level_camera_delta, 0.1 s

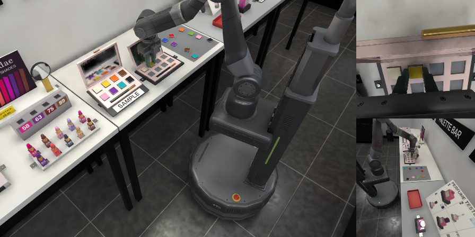R -124 819 1045, 0 100 0, 65 0 76, 28. Camera 1708, 1 77 64, 100 -1 0

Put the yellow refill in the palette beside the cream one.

R500503500500500500515
